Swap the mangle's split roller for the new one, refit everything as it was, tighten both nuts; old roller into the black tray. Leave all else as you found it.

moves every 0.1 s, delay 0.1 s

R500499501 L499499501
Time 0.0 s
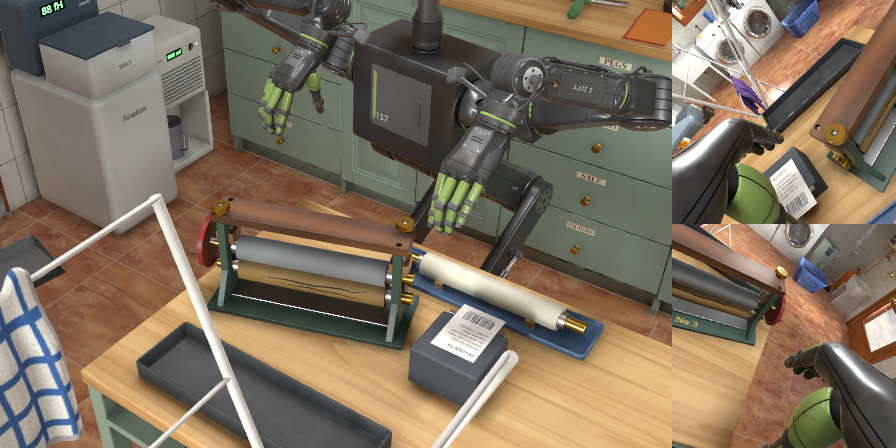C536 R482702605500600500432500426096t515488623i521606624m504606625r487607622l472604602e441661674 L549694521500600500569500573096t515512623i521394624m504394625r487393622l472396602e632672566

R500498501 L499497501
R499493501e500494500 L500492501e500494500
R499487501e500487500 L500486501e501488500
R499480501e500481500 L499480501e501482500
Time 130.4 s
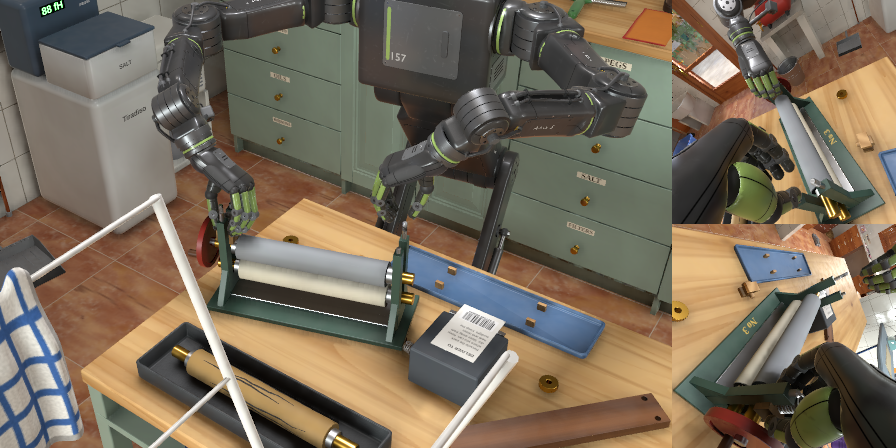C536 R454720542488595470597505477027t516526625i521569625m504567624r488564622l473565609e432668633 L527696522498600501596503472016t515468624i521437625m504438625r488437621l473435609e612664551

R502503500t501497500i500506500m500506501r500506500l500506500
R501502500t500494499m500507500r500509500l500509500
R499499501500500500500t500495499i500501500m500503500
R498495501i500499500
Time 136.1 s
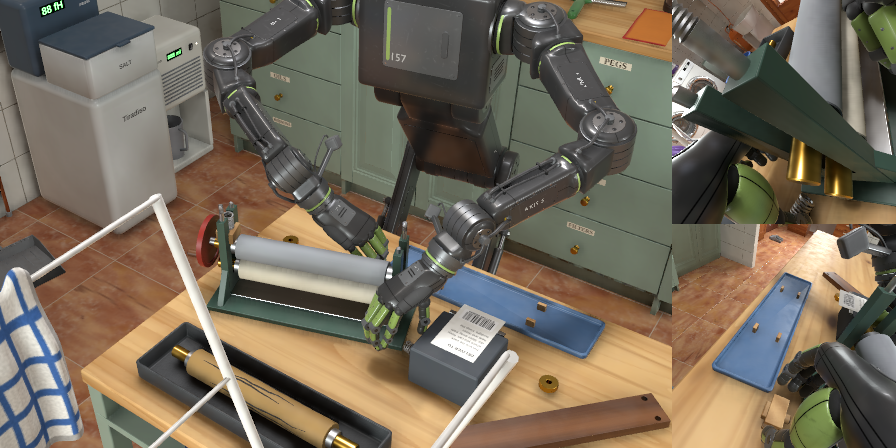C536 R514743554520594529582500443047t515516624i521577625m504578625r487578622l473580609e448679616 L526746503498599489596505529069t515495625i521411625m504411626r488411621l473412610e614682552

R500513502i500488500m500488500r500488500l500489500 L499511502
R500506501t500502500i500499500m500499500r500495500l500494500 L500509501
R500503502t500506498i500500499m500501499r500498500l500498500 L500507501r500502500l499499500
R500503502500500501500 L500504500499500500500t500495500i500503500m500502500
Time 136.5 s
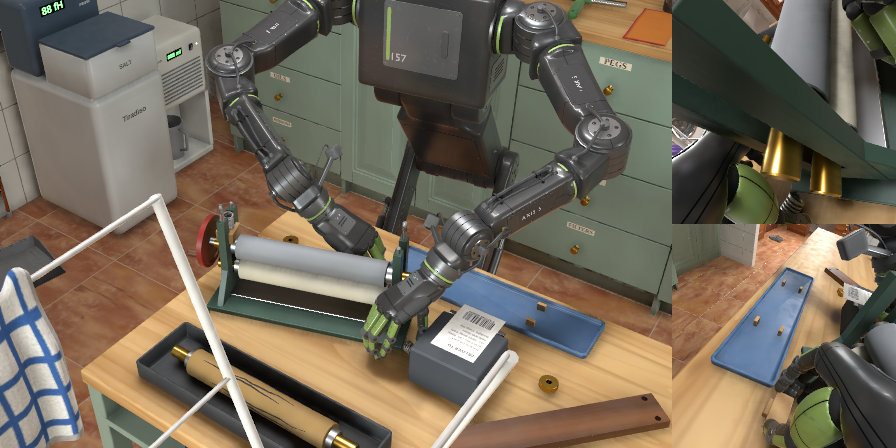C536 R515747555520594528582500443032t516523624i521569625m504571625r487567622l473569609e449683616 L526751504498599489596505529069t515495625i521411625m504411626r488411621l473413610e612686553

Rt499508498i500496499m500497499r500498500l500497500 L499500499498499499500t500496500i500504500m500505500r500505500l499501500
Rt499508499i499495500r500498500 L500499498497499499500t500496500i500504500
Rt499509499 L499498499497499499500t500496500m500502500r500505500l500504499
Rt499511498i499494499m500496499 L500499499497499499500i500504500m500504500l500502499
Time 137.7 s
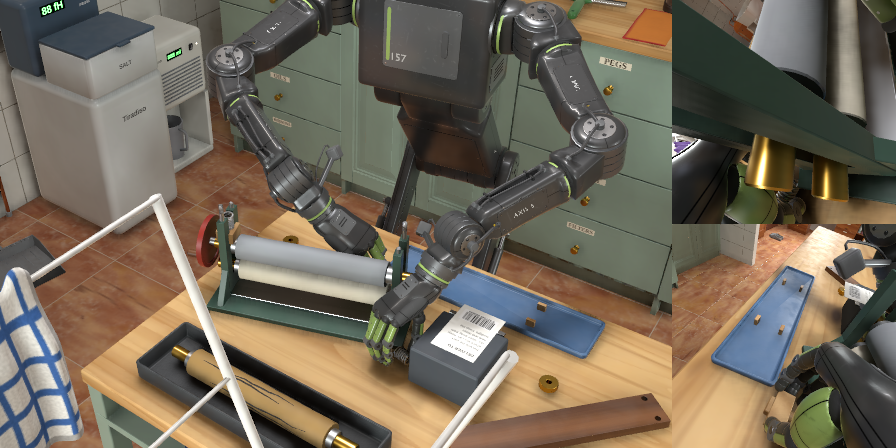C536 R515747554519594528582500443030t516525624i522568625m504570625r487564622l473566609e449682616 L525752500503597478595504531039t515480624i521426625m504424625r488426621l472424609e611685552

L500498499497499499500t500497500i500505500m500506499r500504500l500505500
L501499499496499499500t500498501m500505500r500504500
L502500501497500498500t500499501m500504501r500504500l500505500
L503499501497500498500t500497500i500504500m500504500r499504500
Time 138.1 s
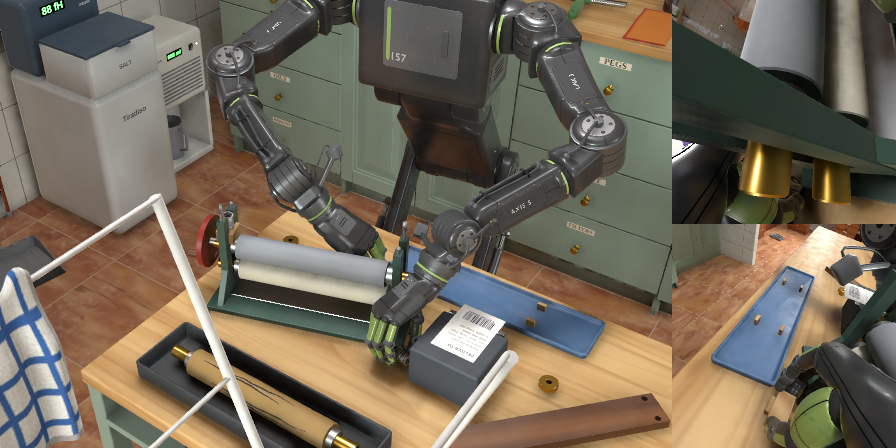C536 R515747554519594528582500443029t516525624i522568625m504570625r487564622l473566609e449682616 L526751499505596473595504532031t515476624i521431625m504429625r488431621l472429609e610683552

L503499501497499499500t500496500m500505500
L502499501t500495499m500502499
Lt500498500m500502500
Lt500494499i500503500m500502500
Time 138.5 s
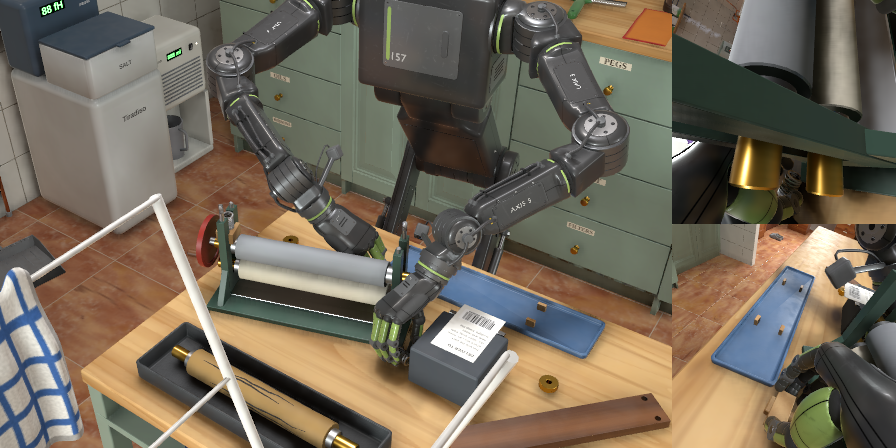C536 R515747554519594528582500443029t516525624i522568625m504570625r487564622l473566609e449682616 L527751499507595471594503533023t515471624i521434625m504433625r487434621l472432609e611683552

L500499501t500498500i500504500m500504500r500504500l500505500
Lt500497500i500504500m500505500
Lt500503500i500499500m500505500r500505500l500505500
Lt500502500m500504500r500504500l500503500
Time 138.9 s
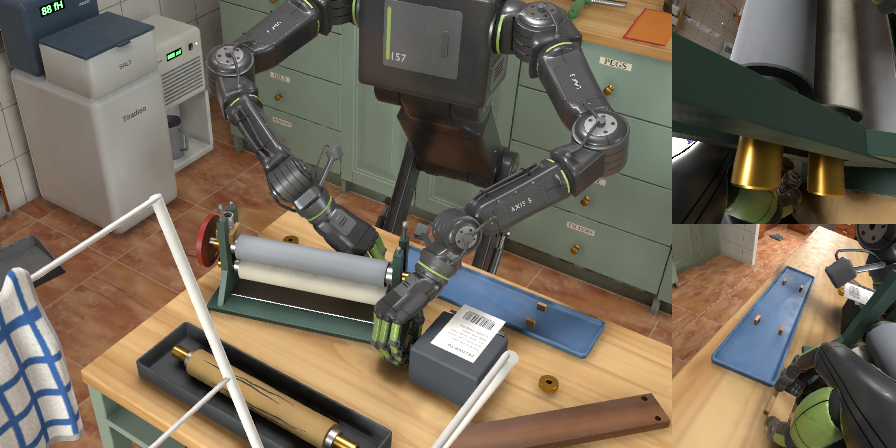C536 R515747554519594528582500443029t516525624i522568625m504570625r487564622l473566609e449682616 L527751499507595470594503533018t515470624i521436626m504438625r487438621l472436609e611683552

Lt500494499i500505499m500500499r500504500l500503500
Lt501485497i500509498m500501499r500501500l500501500
Lt502480494i500512497m500502499r500502500l500502500
hold
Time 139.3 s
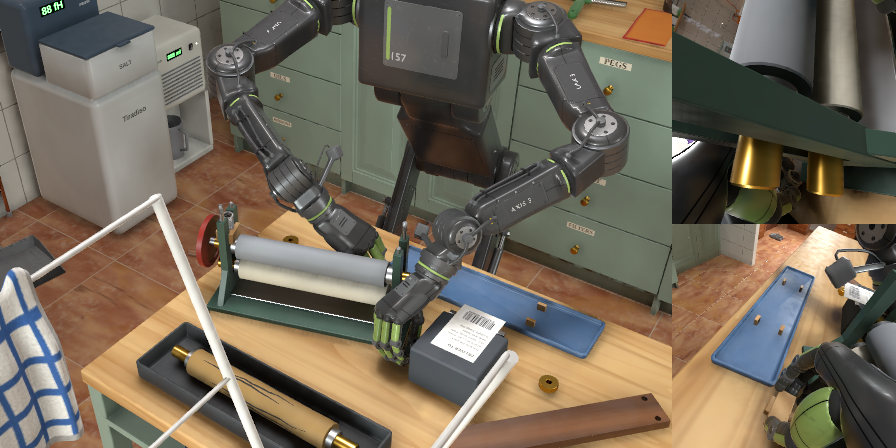C536 R515747554519594528582500443029t516525624i522568625m504570625r487564622l473566609e449682616 L527751499507595471594503533014t514467624i521437625m504439625r487441621l472439609e611683552

Lt503483494i499513496m500505498r500503500l500502500
Lt503484495m500506498l500502500
hold
Rt499518495i499491498m501493498
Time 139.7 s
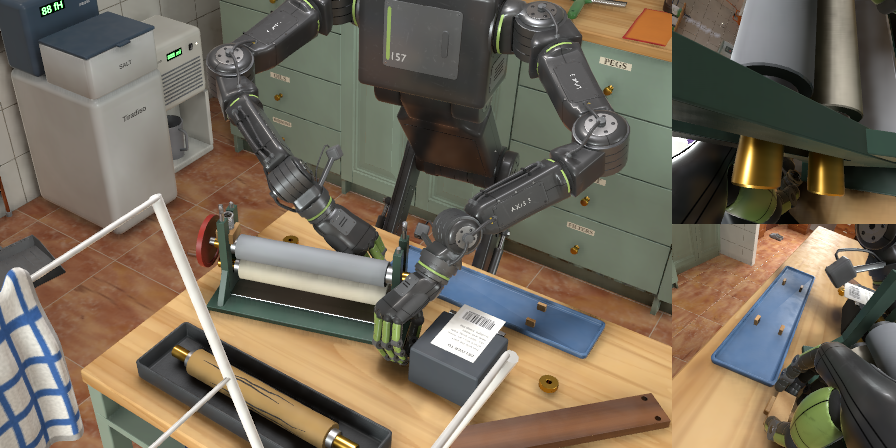C536 R515747554519594528582500443029t516526624i522568625m504570625r487564622l473566609e449682616 L527751499507595471594503533012t514466624i521438625m504440625r487444621l472442609e611683552

hold
hold
Rt499509498i500495499m500497499 L500496501
R499500502t501500500i501500500m499500500 L500492501
Rt500498500i500502500m500502500r500502500l500502500 L500489501t503482494i500513496m500506498r500501500l500501500
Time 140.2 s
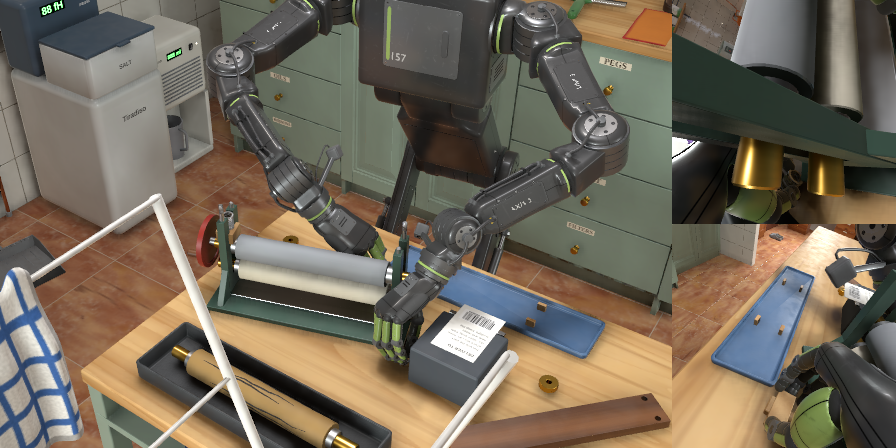C536 R515747554519594528582500443029t516525624i522568625m504570625r487564622l473566609e449682616 L527751499507595471594503533012t514466624i521438625m504440625r487444621l472442609e611683552

R499501501500501500500t500496500i500504500m500504500r500505500l500505500 L500487501
R499502501500503500500t500496500i499504500m500504500r500505500l500505500 L500483501
R498502501500504500500t500497500e499498500 L500480501i499513496
R499501501m500501500 L500477502
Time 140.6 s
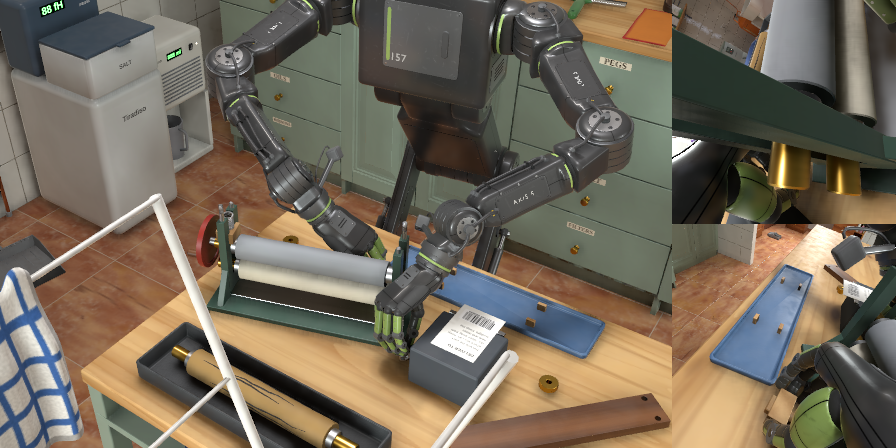C536 R514748554520594528581500442037t516521624i522572625m504574625r487569622l473570609e449682616 L527746499507595470594503533010t515465624i522439626m504441625r487445621l472443609e613681552

R499501501t499505500i500495500m500494500r500495500l499496500 L499475502
Ri500495500m500489500r500495500 L499475501
Ri500495500m500495500 L501475501t503484495m501505498
Rt500503501i500495500m500495500 L505476503
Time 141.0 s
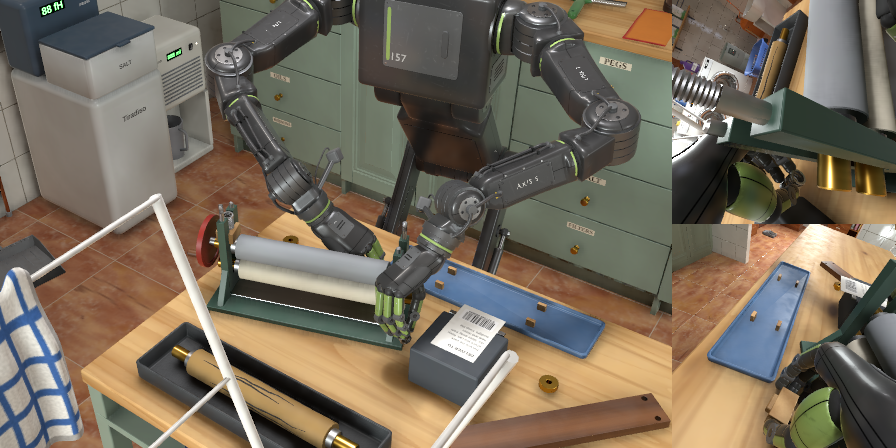C536 R514749554520594528580500440029t515524624i521569625m504568626r487565622l472568609e449682617 L527735499507595470594503533010t515465624i522439626m504442625r487445621l472443609e615676551

Rt500503501 L509476504t503486495i498512496
Rt500501500 L514477505t503487496i498511496
Rt500506498r500497500l500496500 L517479505t503488496i499510496m500504498e515488503
Rt501512496i499495498m501498498 L515484505
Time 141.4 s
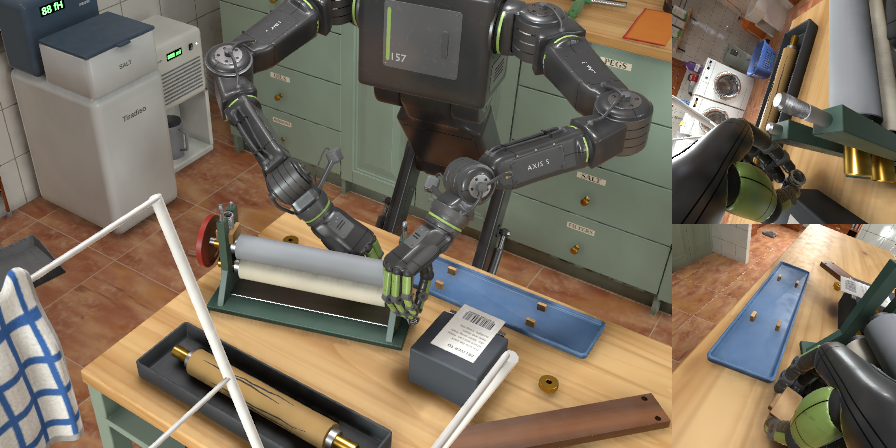C536 R514749554521594528580500440026t515525625i522566626m504566626r487565622l472567609e449682617 L531726500507595470594503533010t515465624i521439626m504442625r487445621l472443609e619672552

Rt501517495i499493498m501496498 L510489504t502489496i500510497m500503499
Ri499492498m501495498 L505493503t502487496
Rt500511497i500493498m500493498r500496499l500499500 Lt502485495i499511497
Ri500492498 Li499511496m500503498
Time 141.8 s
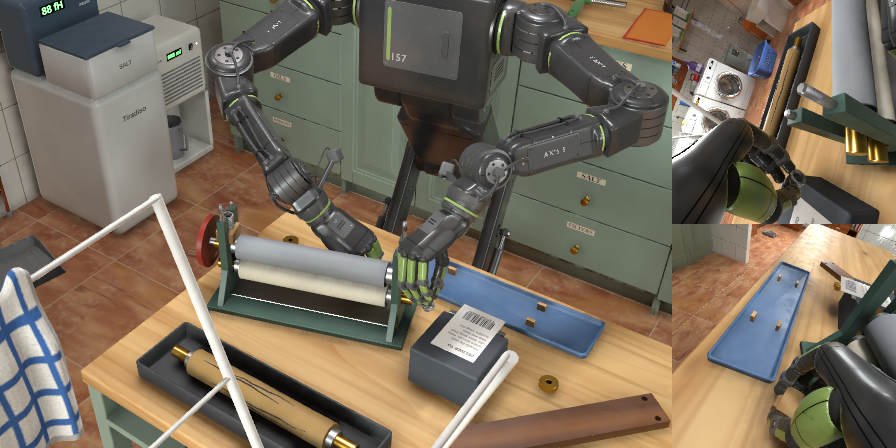C536 R514749554520594528580500440018t516532623i521564625m504566625r487562622l472563609e449682617 L536722501507595470594503533010t515466624i521439626m504442625r487445621l472443609e624669554

Rt500511497l500499500 Li499512496m500504498r500502500l500502500
Rt500509498i499495499m500496499 Lt502487496
Rt500503499i500499499m500499499r500499500 L503499505t502486496
Rt500499500i500502500m500501500r500502500l500502500 L508498510
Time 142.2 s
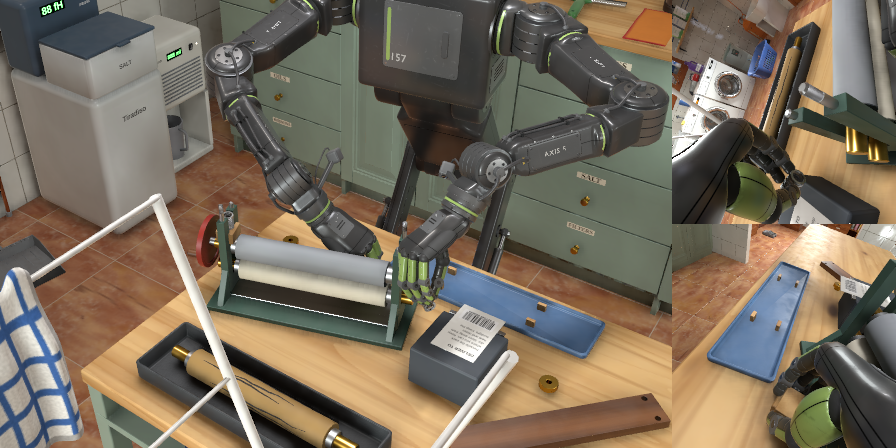C536 R514749554520594528580500440018t516531623i521562625m503565625r487561622l472562609e449682617 L536722501507595470594503533010t515466624i520440626m504442624r487447621l472445609e625669554

Rt500497500i500504500m500503500r500504500l500504500 L516498518500499499500i500510497
Rt500495500i500506500m500505500r500506500l500506500 L523498525t502487496
Rt499487501i500513501m501513500r500516500l499516500 L527498529500500498500t502489496i500509497m500503499
Rm501510500r500512500l500514500 L528499531t502490497
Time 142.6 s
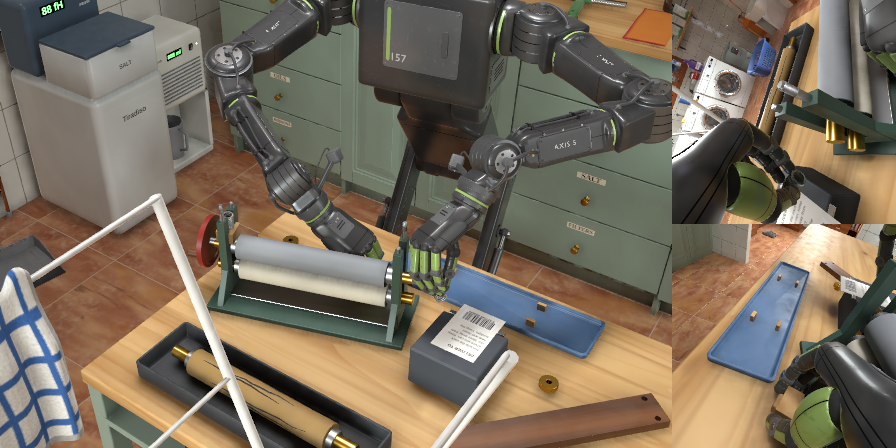C536 R514749554521594528580500440024t516528623i521566624m503568625r487564622l472566609e449682617 L542721508508595470594503534010t515466624i521439626m504442625r487447621l472445609e632669557

Rr500510500 L528503531500500499500t502491497i500508497m500502499
L527507531500499499500t502491498
R500499501499502501500 L525512531
R500498501498503501500t500499500 L524517530500500499500t500494498r500494500l500494500e522502518
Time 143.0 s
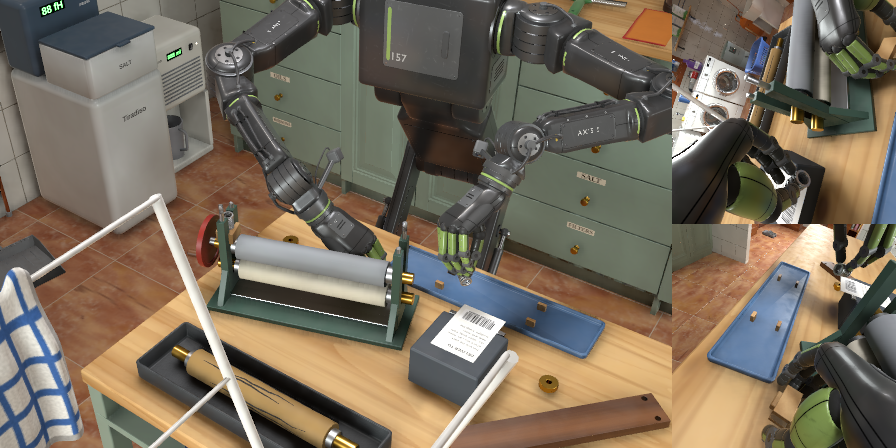C536 R514749554520594527580500440046t515517624i521577625m504578625r487578622l472580609e449682617 L556723522510595469594501534000t516459622i521446623m504444624r487447621l472445609e648670567

R499497500496506503500 L522521528t498506502i500495502m500497502e522500518
R499497499496506503500 L517518522e515502514
R499498500498503502500 L508509512t499506502m500498501
hold
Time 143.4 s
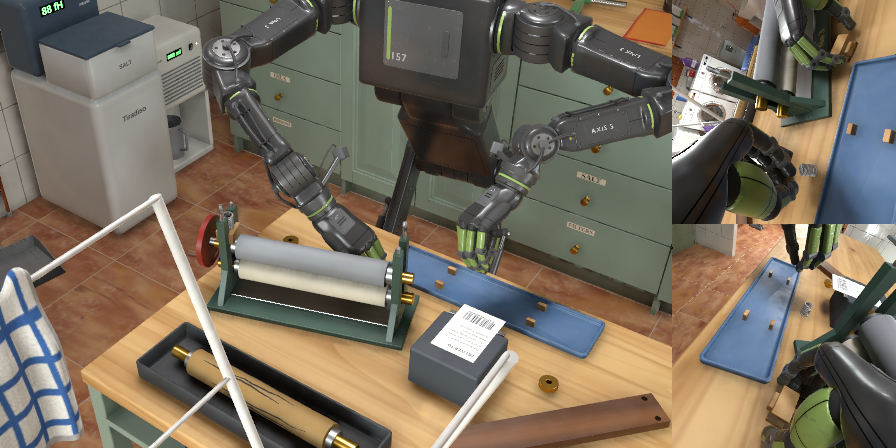C536 R514748554519596522575500434047t515516624i521577625m504578625r487579622l472580609e447679617 L564731533510595469594501534007t515463624i521442625m504442625r487442621l472439609e655671573

hold
R499499501499501501500 L499499501500502500500t500509500i500492500m500492500r500492500l500492500
R500498501498503501500 L500499501501505500500t500513500i500488500m500487500r501489500l500490500
R501497500496505503500 L500500499502510499500m500489500r501489500l500490500
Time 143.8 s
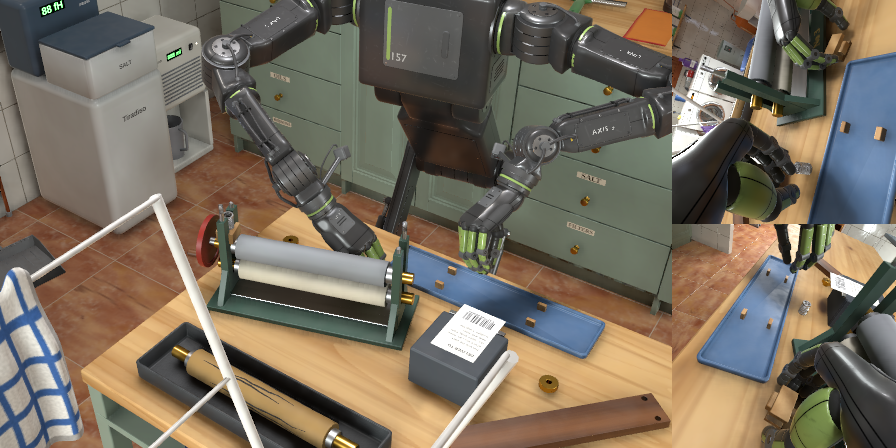C536 R514748553518596521574501433047t515516624i521577625m504578625r487579622l472580609e446678618 L564732533510595470595501532016t515469624i521437625m504437625r487437621l472435609e655671573

R501497499496506504500 L500501498503514499500r500494500l500494500
R500497499496506503500 L499502498504516499500
R500499500497504502500 L499502497505518499500
L498501497505519499500
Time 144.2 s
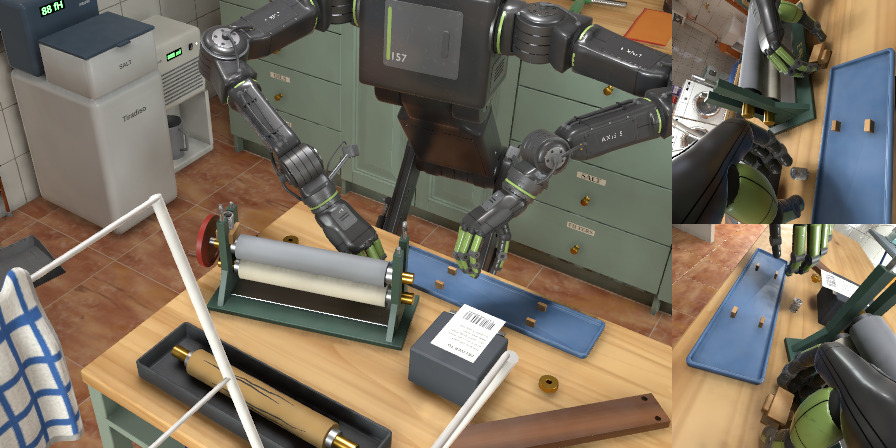C536 R514748552515598514568500427047t515516624i521577625m504578625r487579622l472580609e446672617 L564733532505596473599498511033t515477624i521430625m504429625r487429621l472427609e654670572

R500500501t500506500i500494500m500494500r501494500l500495500 L498501497504519499500
Rt500512500i500488500m500488500r501488500l500489500 L499501497504519499500
Rt500512500i500488500m500488500r500488500l500489500 L499502497504519499500
Rt500509500i500494500m500495500r500494500l500494500 L497503495504519499500
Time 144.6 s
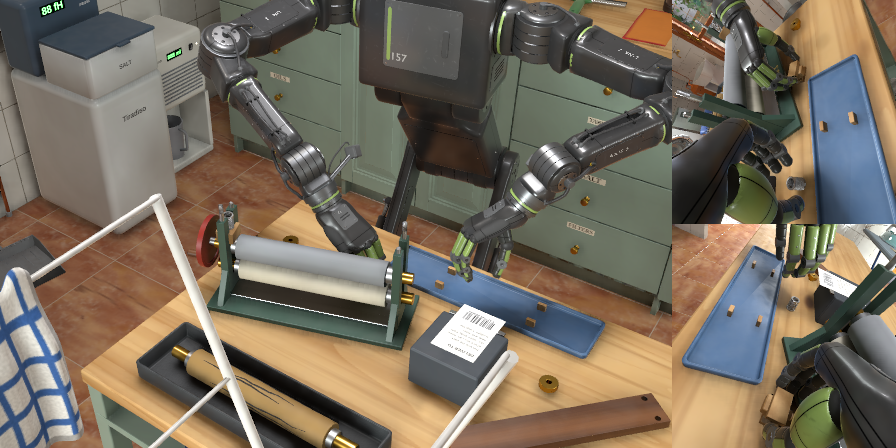C536 R514748552515598513568500427033t515522625i521570626m504570626r488570622l472572609e446672617 L563734530499598479598497483033t515477624i521430625m504429625r487429621l472427609e650671569

Rt500504499i499497499m500500499r500496500l500496500 L494505493504519500500
Rt501512497i499494498m500498498 L491509489505519499500
Rt502520494i499490497m500495498 L489511485504518499500
Ri500489497 L489510485504517499500e466507481
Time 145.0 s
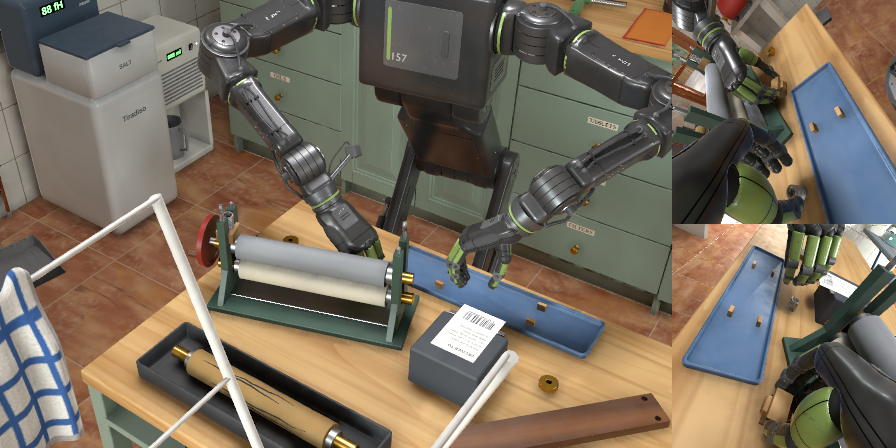C536 R514748552515598513568500427033t515522625i521569626m504570625r488565622l472567609e446672617 L561737526495599485591498459033t515477624i521430625m504429625r487429621l472427609e643674563

Rt502520494i500486496m500492498r500498500l500497500 L490509487503516499500e466506483
L492506492502512499500
L495503496501507499500
Ri499487497m500493498
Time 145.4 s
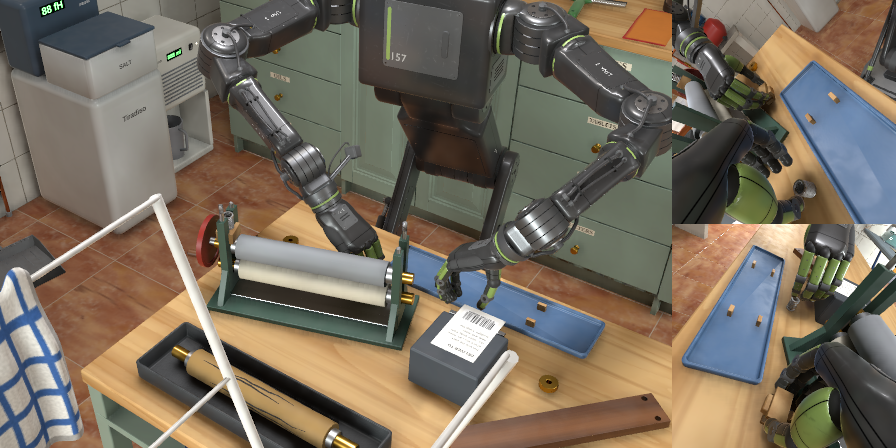C536 R514748552515598513568500427031t515524624i521569626m504570625r488563622l472565609e446672617 L557741521494599492579500439033t515477624i521430625m504429625r487429621l472427609e630677557

hold
L500499501500500500500
L500499501
hold
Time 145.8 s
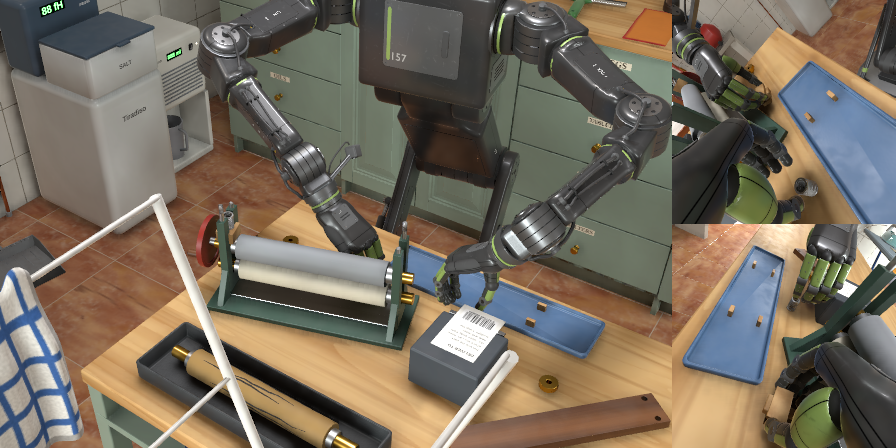C536 R514748552515598513568500427030t515525624i521570626m504568625r488563622l472564609e446672617 L557742520494600493578500437033t515477624i521430625m504429625r487429621l472427609e628677556

hold
R500496502 L500503502
R500492503 L501509502
R499489503499500501500 L501514501
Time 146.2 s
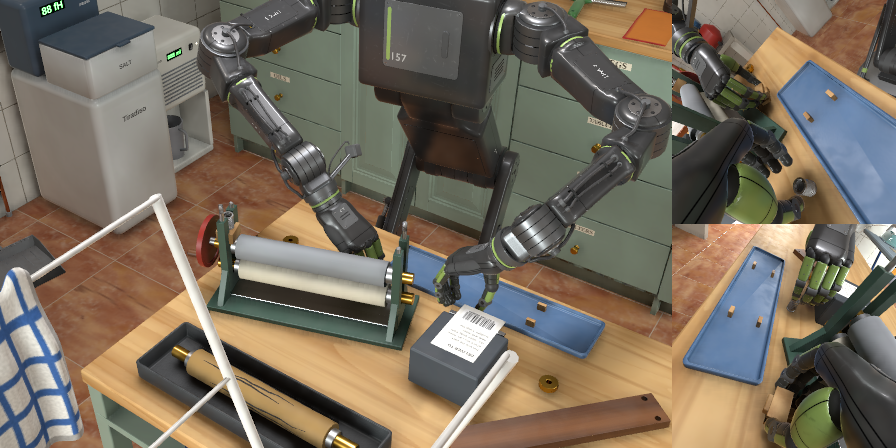C536 R514747552515598513568500427030t515525624i521570626m504568625r488563622l472564609e446672617 L557743520494600493578500437033t515477624i521430625m504429625r487429621l472427609e628677556

R499490504498500502500 L500516501t500494500i500506500m500506500r500506500l500506500
R500493506495500505500 L500515502t500488500i500512500m500512500r500512500l500512500
R500495507492500508500 L500511501499500500500t500491500i500509500m500509500r500508500l501509500
R500496509490499510500 L500505501t501494499i500503499m500501499r500505500l501505500
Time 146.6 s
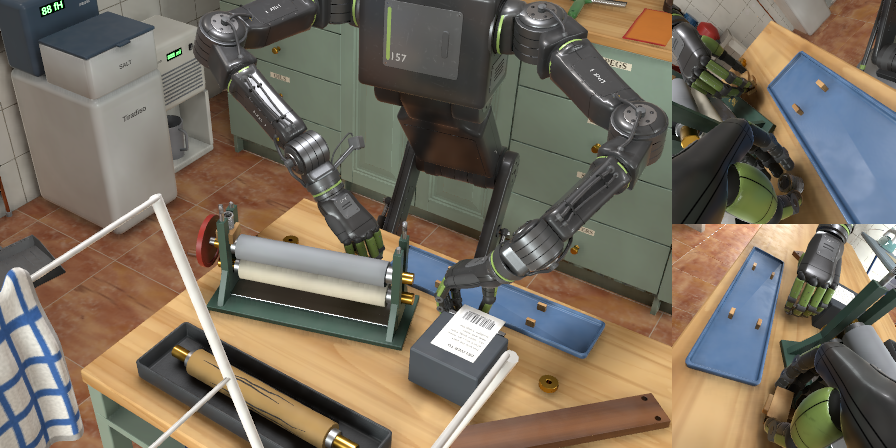C536 R514744554508599506568499427030t515525624i521570626m504568625r488563622l472564609e446663617 L557750520494599492578500437015t515469624i521439626m504438625r487438622l472437609e627681556

R500497511489499512500e505477498 Lt501488497i500505498m500502499r500504500l500504500
R500497512488498512500 Lt502481494i499509497m501505498
R499498512487499512500t501519495i499485496 Lt501488496i499507498m501505499
R499498511487499513500 Li499507498m501506498r500502500l500502500
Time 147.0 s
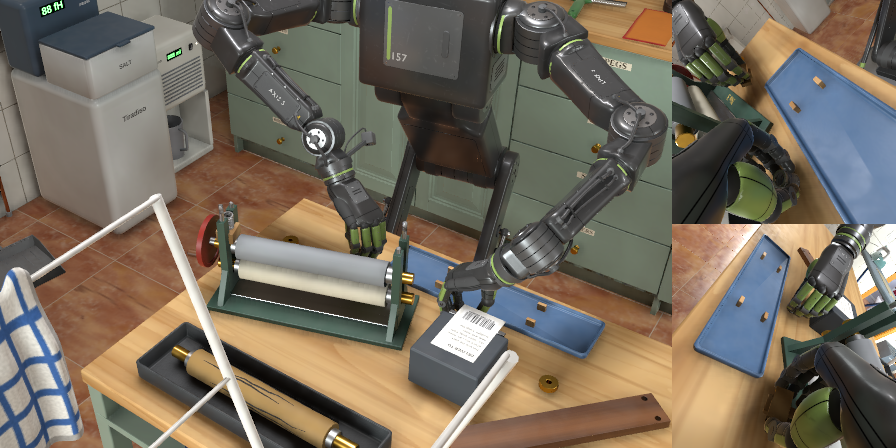C536 R513743558491599489570499429030t515525624i521570626m504568625r488563622l472564609e445659618 L557751520494599492578500437011t516464623i521440625m504437625r487442622l472441609e627681556

R500498511487499513500 Lt500491497
R500499511487498513500
R500501512487498513500
R499502512486499513500
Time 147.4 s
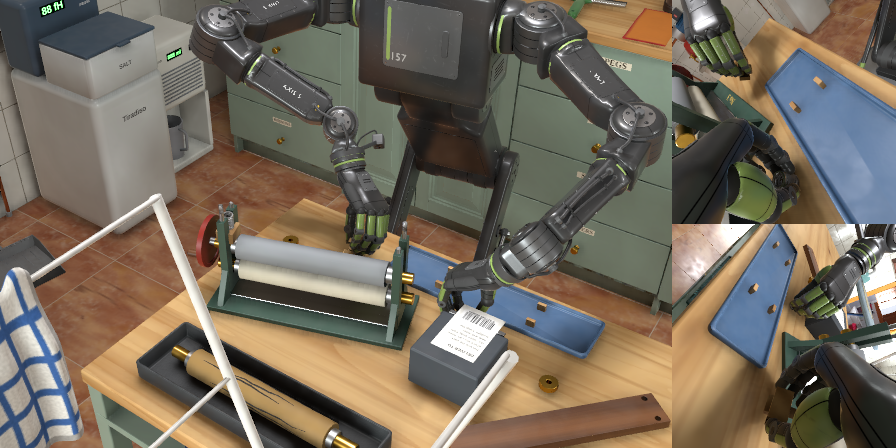C536 R512743562473591470572498430030t514525624i521570626m504568625r488563622l472564609e444666619 L557751520494599492578500437011t516465624i521441625m504437625r487443622l472442609e627681556

R499503513487499512500e505515496
R499504513487498513500 Le499497499
R500504513487498513500
R500503513487499513500
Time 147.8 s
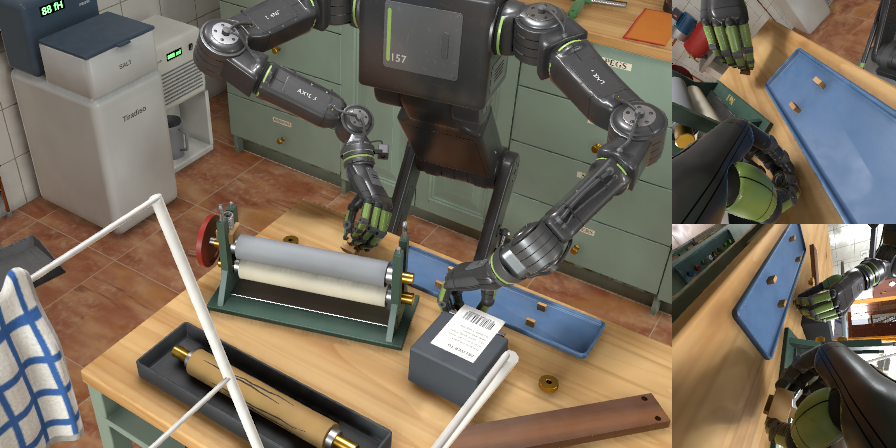C536 R512744566460579454573498432030t514525624i521570626m504568625r488563622l472564609e445671618 L557751520494599492578500437011t516465624i521441625m504438625r487443622l472442609e627681556

R499504513487499513500
R499504513487498513500
R499505513487499513500
R499506511488499512500e509528500
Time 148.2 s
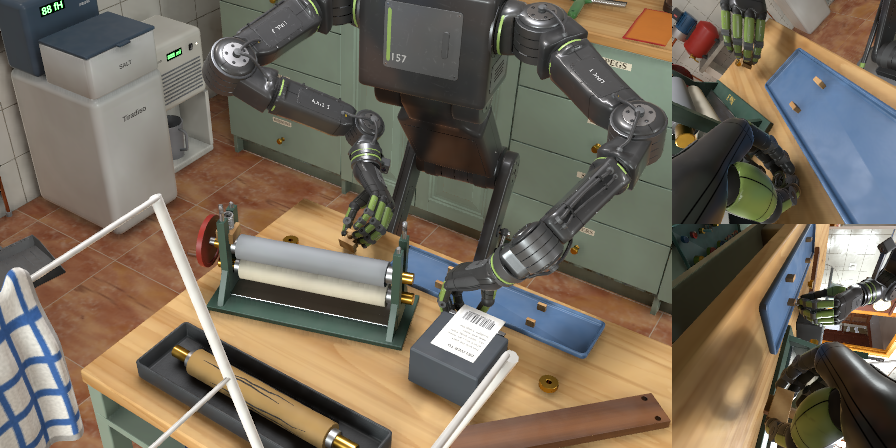C536 R511745570448560439575498434030t514525624i521570626m504568625r488563622l472564609e449679616 L557751520494599492578500437011t516465624i521441625m504438625r487443622l472442609e627681556

R500507507490499510500e504531506
R499506504492499508500e502525507
R499505502495500506500e502518505 Lt499490497i500505499
R500502502497500503500
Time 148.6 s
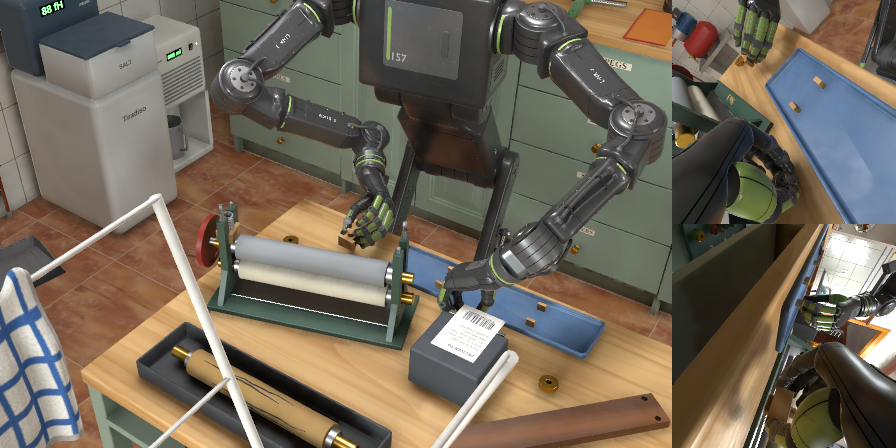C536 R510748572442543431576499435030t514525624i521570626m504568625r488563622l472564609e452691617 L557751520494599492578500437011t516465624i521441625m504438625r487443622l472442609e627680556

hold
hold
hold
R499500501
R499502501e498505504
